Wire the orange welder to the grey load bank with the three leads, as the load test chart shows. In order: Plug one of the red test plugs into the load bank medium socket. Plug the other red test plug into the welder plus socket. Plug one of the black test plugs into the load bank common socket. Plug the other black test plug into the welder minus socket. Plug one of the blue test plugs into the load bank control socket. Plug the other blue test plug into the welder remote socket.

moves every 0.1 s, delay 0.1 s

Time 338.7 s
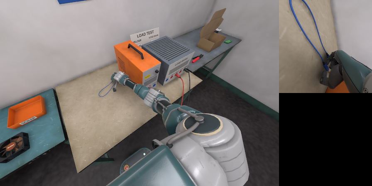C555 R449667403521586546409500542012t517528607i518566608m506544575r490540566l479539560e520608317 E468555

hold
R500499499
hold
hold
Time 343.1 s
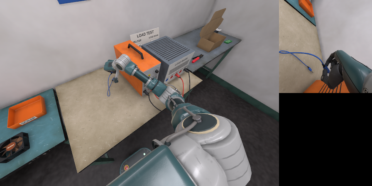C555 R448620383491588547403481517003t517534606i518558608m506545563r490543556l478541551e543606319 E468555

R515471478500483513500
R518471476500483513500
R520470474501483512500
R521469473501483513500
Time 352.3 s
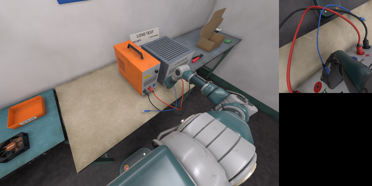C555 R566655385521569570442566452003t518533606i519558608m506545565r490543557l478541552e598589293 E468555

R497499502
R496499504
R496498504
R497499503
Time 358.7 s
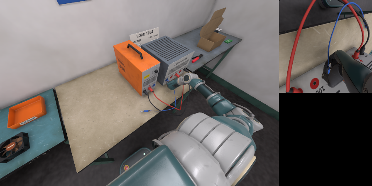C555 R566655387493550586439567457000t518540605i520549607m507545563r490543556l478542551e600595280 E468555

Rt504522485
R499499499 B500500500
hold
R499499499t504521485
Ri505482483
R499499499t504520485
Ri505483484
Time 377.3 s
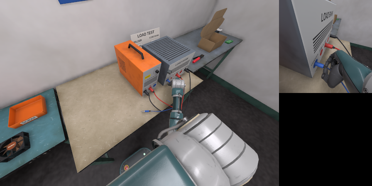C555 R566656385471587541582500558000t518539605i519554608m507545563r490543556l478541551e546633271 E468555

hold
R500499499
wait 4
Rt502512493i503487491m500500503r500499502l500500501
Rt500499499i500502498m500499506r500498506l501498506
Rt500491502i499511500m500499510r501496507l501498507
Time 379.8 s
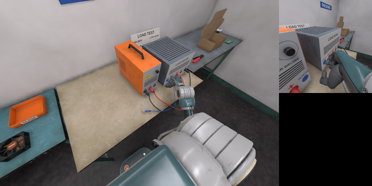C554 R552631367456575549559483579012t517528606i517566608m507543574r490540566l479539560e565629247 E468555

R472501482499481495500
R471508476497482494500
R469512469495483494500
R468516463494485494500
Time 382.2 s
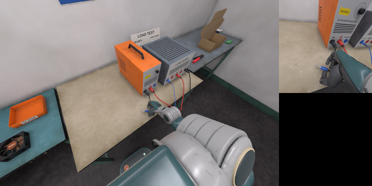C554 R514655322454589498497500600012t517528606i517566608m507543574r490540566l479539560e578616227 E468555

hold
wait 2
R499502501
R499504503
R499505504
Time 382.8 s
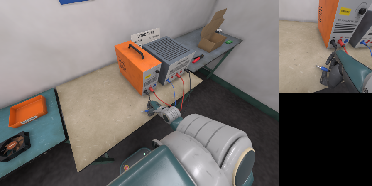C554 R513655322454589498497500600012t517528606i517566608m507543574r490540566l479539560e577617227 E468555

R499505504500499500500
R499505503
R499505503
R498505503
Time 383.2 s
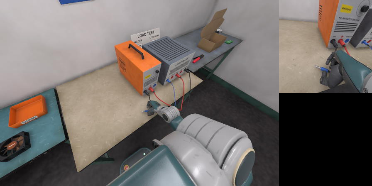C554 R513658324454589498496500600012t517528606i517566608m507543574r490540566l479539560e578618229 E468555

R498505503
R498505503500499500500
R499506503
R499506502
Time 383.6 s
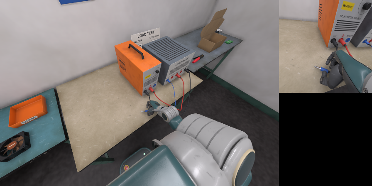C554 R513660325454589498496500600012t517528606i517566608m507543574r490540566l479539560e577618230 E468555

R499506501
R499506500
R499506499
R499506499
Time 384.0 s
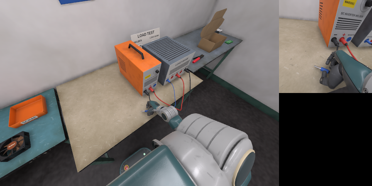C554 R513662326454589497495500600012t517528606i517566608m507543574r490540566l479539560e577619231 E468555

R499506499
R500506500
R500506500
R499507500
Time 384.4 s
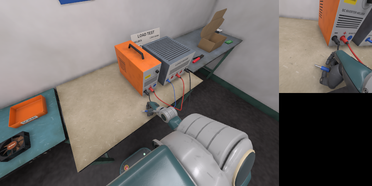C554 R513664326454589497495500600012t517528606i517566608m507543574r490540566l479539560e577619231 E468555

R499507500
R499506500
R499506500
R499506499
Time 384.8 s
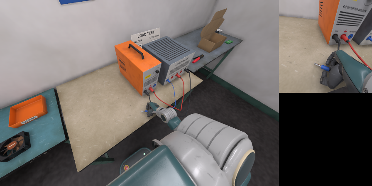C554 R513667326454589497495500600012t517528606i517566608m507543574r490540566l479539560e576619231 E468555

R499507499l501499500
R499506499
R499500500500500500500
Rm499501502
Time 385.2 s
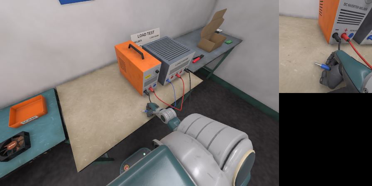C554 R513669326454589498495500600012t518528606i517566608m507543573r490540566l479539560e576619231 E468555

hold
Rl500501500
hold
Rm500500501
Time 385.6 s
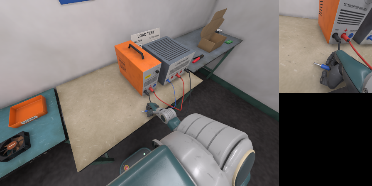C554 R513668326455589498495500600012t518528606i517566608m506544574r490540566l479539560e576619230 E468555

Rt500502500i500499500
Rt500505500i501495500
hold
Ri500495500
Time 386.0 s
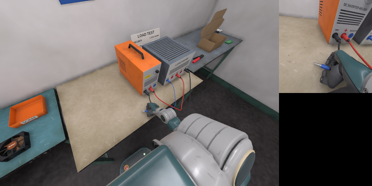C554 R513668326455589498495500600008t518531606i518564608m506544574r490540566l479539560e576619230 E468555

Ri500495500
Rt500501500i500495500
Rt500502500i500500499
Rt500499499i500498499
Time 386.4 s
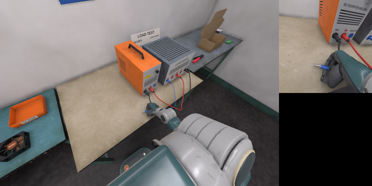C554 R513668326455589498495500600003t517533606i518559608m506543574r490540566l479539560e576619230 E468555

Rt501503498i501495498m500500499r500500499l500500499
Rt501506497i502492497m500500497r500500497l500500497
R498501499t501507497i502492496
Rt500507497m500500497r500500497l501500497
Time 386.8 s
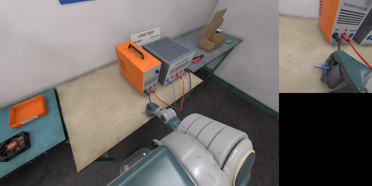C554 R513668326455589498495500600002t518534606i519558607m506543572r490540564l479539558e576619230 E468555

Ri501493497m500500497r500500497l501501498
Rm500500497l501501498
R499501500t501507497m500500497r500500497l500500498
hold
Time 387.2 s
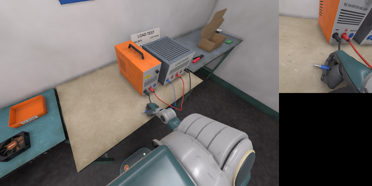C554 R513668326454589498495500600001t518534606i520557607m506544568r490540561l479540555e576619230 E468555

Rt501508497i501492497m500500497r500501497l500500498
hold
R498502500m500500497r500501498l500501498
hold
hold
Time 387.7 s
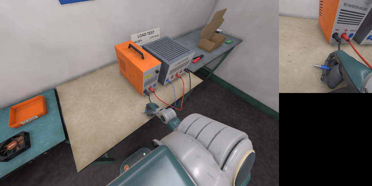C554 R513668326454589498495500600001t518534606i520557608m506544565r490541558l479540552e576619230 E468555

R499489500i500492496m500501499r499501499l500501499
R500477502499500501500
R502469505496500507500t501508496i500493496r500501499
R505469506493501512500r500502499
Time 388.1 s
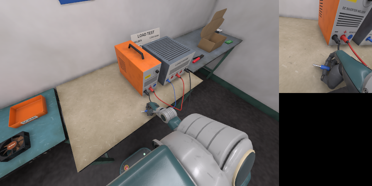C554 R513664326454589498495500600002t518534607i519557608m506544563r490542556l478541551e577619231 E468555

R507470508490502515500i501492496
R507471509488503516500
R508471511487504514500
R510470513486506512500
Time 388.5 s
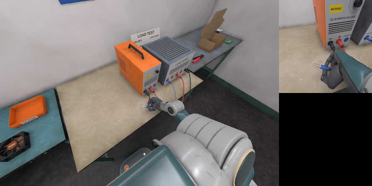C554 R515652329438578489497512599002t518534607i519557608m506545563r490543556l478542551e585615237 E468555

R512471516485507510500
R513476519484508508500
R515483521484509505500
R517490523484511503500
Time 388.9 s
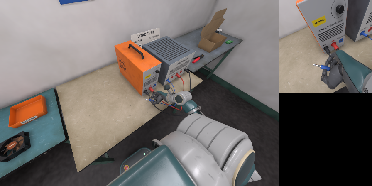C554 R519640334426564480503532595002t518534607i519557608m506545563r490543556l478542551e590612246 E468555

R518497525485512501500
R519503526485512499500
R519508526486513497500
R519511526487514496500
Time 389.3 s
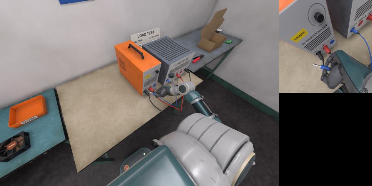C555 R527638344421558479516552584002t518534607i519557608m506545563r490543556l478542551e592611257 E468555

R517512524488514494500
R516511522488515494500
R513510518489515493500
R512508516491516493500
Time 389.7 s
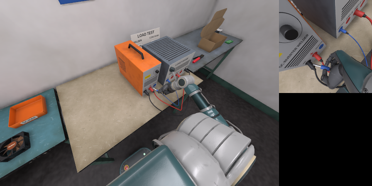C555 R535644355421560485537565566002t518534607i519557608m506545563r490543556l478542551e593609269 E468555

R509505513491516492500
R508503511492516492500
R505502509492516491500
R504502508493515492500
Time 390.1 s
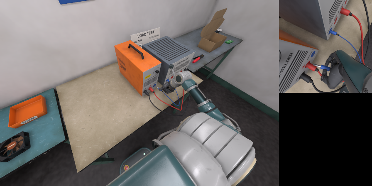C555 R538646361425565493554568550002t518534607i519557608m506545563r490543556l478542551e592608274 E468555

R501506509495512494500
R499512509497508496500
R496518504498504498500
R495520499
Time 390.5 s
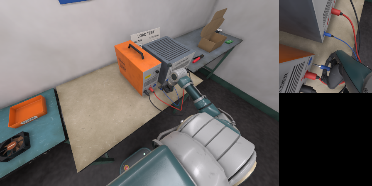C555 R539649365430571500567566534002t518534607i519557608m506545563r490543556l478542551e590608280 E468555

R496515496
R498507497
hold
hold
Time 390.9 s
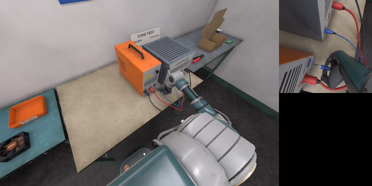C555 R538655365430572500568566533002t518534607i519557608m506545563r490543556l478542551e588610280 E468555

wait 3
R500499498
hold
R500499498
hold
hold
R499499500
R499498502
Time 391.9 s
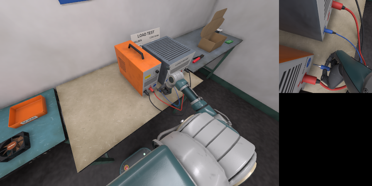C555 R538656364430572500568566533002t518534607i519557608m506545563r490543556l478542551e588610280 E468555

R498498504500499500500
R498498505
R497498505500499500500
R498498504500499499500
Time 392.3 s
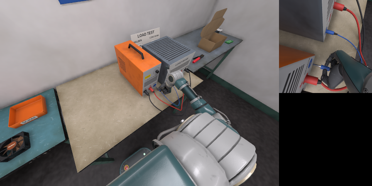C555 R538655366430572499567566534002t518534607i519557608m506545563r490543556l478542551e587610282 E468555

R498498503
R498499502
R497500501
R497500501
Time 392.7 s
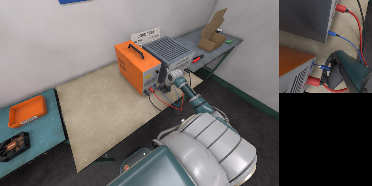C555 R537655368431572498568565534002t518534607i519557608m506545563r490543556l478542551e587610284 E468555

R497499502
R497499503
Rt501506497i501494497
Rt500504498i500496498
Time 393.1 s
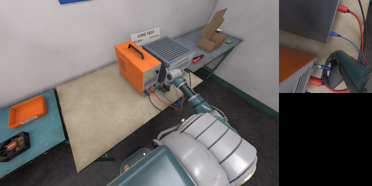C555 R536655369431572498567565534002t518534607i519557608m506545563r490543556l478542551e586610285 E468555

Rm500500501r500499501l500500501
hold
Rm500500502r500499502
R500499499
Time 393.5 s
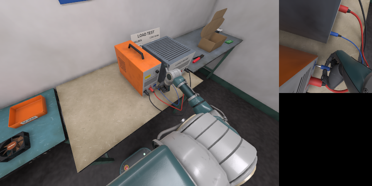C555 R536655369431572498568565534002t517534607i518557608m506544565r490542558l478542552e586610285 E468555

R499499500
R498498502
R496498504
R496499504
R496499503i501495498l501499501
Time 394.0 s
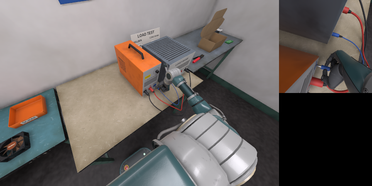C555 R535655371431572498568565534002t517534606i518557608m506544565r490542558l478542552e585610286 E468555

R497499503t502505498i501494498l501500500
Rt502506498i501493497m500500499r500501499
R497499502t502507497l500501499
Ri502492496m500501498r500501498
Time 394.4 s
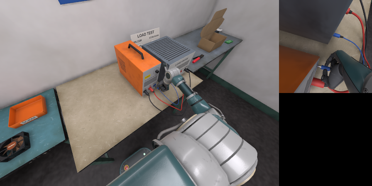C555 R534655372431572498568565534002t517534607i518557608m506544564r490543557l479541552e584610287 E468555

Rt502509496i502491495
hold
Ri501492496
Rt501505498i500495498
Rt500501500i500499500
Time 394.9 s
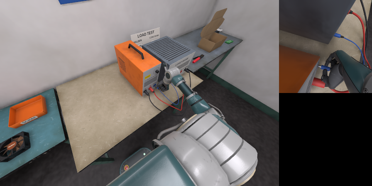C555 R534655372431572498568565534002t517534607i519557608m506545563r490543556l478542551e584610287 E468555

Rt500499500i500501500
Rt500498500i500501500
Rt500497499i500502499
Rt500497500
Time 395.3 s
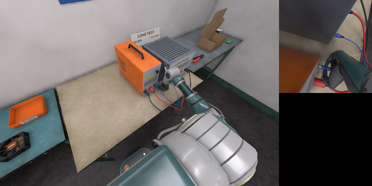C555 R534655372431572498568565534005t516532607i518559608m506545563r490543556l478542551e584610287 E468555

Rt500497500i500503500
Rt500499500
R501500496502500501500t501501500i500503500m500499503r500498502l500499502
R503501492505499504500m500498507r500497504
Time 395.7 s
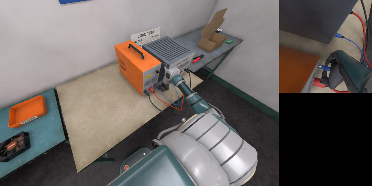C555 R534655372431572498567565534009t516529607i518562608m506545563r490543556l478542551e584610287 E468555

R504502488507499506500m500498507r500497504l501498505e510503476
R505501486509499507500i499501500m500499507r500499506l500499504
R505500488508500506500i499500500m500500505l500500503
R503500493505500503500l500500502
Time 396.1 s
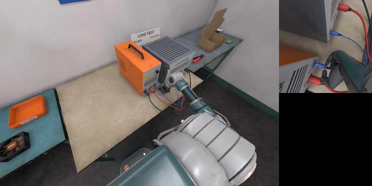C555 R536655368425566505562567542008t517530607i518564608m506543571r490540562l478540556e587611279 E468555

R500499498502500501500r500500502
Rr500500502l500500502
R499500499
Rl501500501
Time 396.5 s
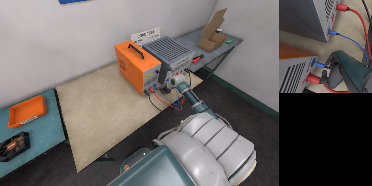C555 R536655367424565507561567543008t517530607i518564608m506543573r490540565l478540558e588612275 E468555

Rl501499501
Rt500504500i500495500m500500501
R501499498t500505500
Ri501495500
Ri501495500
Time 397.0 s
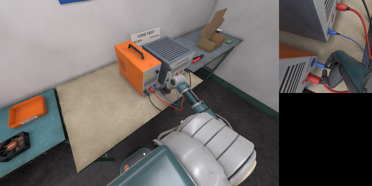C555 R536655367424565507561567543003t517533607i518560608m506543574r490540566l479539560e588612275 E468555

Rt500501500i501495500
Rt500501500i500495500
Rt500502500i500500499
Rt501505497i501494496m500500499r500500499l500500499
